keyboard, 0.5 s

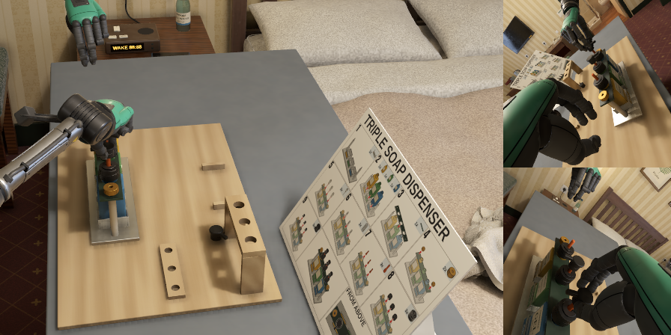R -234 715 1097, 1 95 32, 6 -32 95, 17, tips 15 31 124, 24 62 125, 6 64 125, -10 43 56, -22 42 51. L -327 699 1419, 18 95 -24, -36 29 89, 20, tips 15 -29 124, 24 -64 126, 6 -64 126, -10 -40 66, -22 -39 60. Base. Camera 902, 2 56 82, 100 -4 0

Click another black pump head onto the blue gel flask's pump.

R> d1 f4 w1 i2 j2 x16 thumb 1 7 -4 index -1 -5 -2 middle 0 -4 -1
